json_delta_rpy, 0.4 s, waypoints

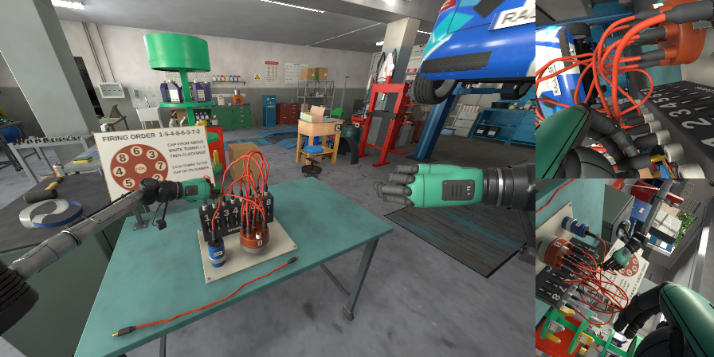R 484 -274 1185, 93 15 -33, -18 98 -5, 24, tips 15 27 124, 23 66 126, 6 67 125, -10 40 66, -21 39 60. L 738 219 1016, 86 -13 -50, 9 99 -11, 8, tips 15 -36 124, 24 -59 125, 7 -57 125, -10 -43 56, -22 -42 51. Base. Head 0 22. Camera 126 0 1383, 90 0 -44, 0 -100 0

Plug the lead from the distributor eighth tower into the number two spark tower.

{"right": {"position": {"x": 0.1, "y": -0.1, "z": -0.1}, "rotation": {"roll": 0.0, "pitch": 0.0, "yaw": 0.2}, "grip": 0.24, "thumb": {"thumb_x": 0.1, "thumb_y": -0.2, "thumb_z": 0.0}, "ring": {"ring_x": -0.1, "ring_y": 0.2, "ring_z": -0.9}, "little": {"little_x": 0.2, "little_y": 0.0, "little_z": 0.1}}, "left": {"position": {"x": 0.4, "y": -2.0, "z": -8.3}, "rotation": {"roll": -0.1, "pitch": 0.4, "yaw": 0.0}, "grip": 0.00, "thumb": {"thumb_x": 2.0, "thumb_y": -18.2, "thumb_z": -7.2}, "index": {"index_x": -1.8, "index_y": 9.6, "index_z": -3.3}, "middle": {"middle_x": -1.0, "middle_y": 8.7, "middle_z": -3.8}, "ring": {"ring_x": -0.2, "ring_y": 0.1, "ring_z": -0.3}, "little": {"little_x": 0.6, "little_y": 0.5, "little_z": 0.5}}, "base": {"forward": -0.1, "left": 0.4, "turn_left": 0.0}, "head": {"pan": 0.3, "tilt": 0.0}}
